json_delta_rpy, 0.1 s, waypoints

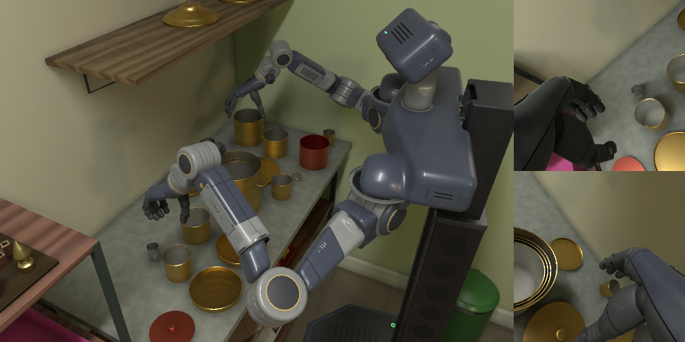R 541 -268 283, 0 0 -100, 97 22 0, 96, tips 15 -11 123, 21 104 125, 4 105 125, -12 105 122, -28 103 103. L 539 268 289, 0 0 -100, -97 24 0, 43, tips 15 -18 124, 21 -75 125, 4 -76 125, -12 -76 122, -28 -78 110. Base. Camera 101 940 970, 26 -77 -58, -95 -31 -1

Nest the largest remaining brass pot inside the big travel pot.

{"right": {"position": {"x": 10.9, "y": -33.2, "z": -14.6}, "rotation": {"roll": 0.3, "pitch": 1.0, "yaw": -4.0}, "grip": 0.80, "thumb": {"thumb_x": 0.0, "thumb_y": 12.0, "thumb_z": 1.0}, "index": {"index_x": 0.0, "index_y": -13.0, "index_z": 1.0}, "middle": {"middle_x": 0.0, "middle_y": -12.0, "middle_z": 0.0}, "ring": {"ring_x": 0.0, "ring_y": -12.0, "ring_z": 0.0}, "little": {"little_x": -0.1, "little_y": -7.9, "little_z": 4.4}}, "left": {"position": {"x": 0.0, "y": -0.1, "z": 0.1}, "rotation": {"roll": 0.2, "pitch": 0.1, "yaw": 0.3}, "thumb": {"thumb_x": -0.1, "thumb_y": 0.3, "thumb_z": 0.0}, "index": {"index_x": 0.0, "index_y": -0.2, "index_z": 0.0}, "middle": {"middle_x": 0.0, "middle_y": -0.2, "middle_z": 0.0}, "ring": {"ring_x": 0.0, "ring_y": -0.4, "ring_z": 0.0}, "little": {"little_x": -0.1, "little_y": -0.3, "little_z": 0.0}}, "base": {"forward": 0.0, "left": -0.1, "turn_left": 0.0}}
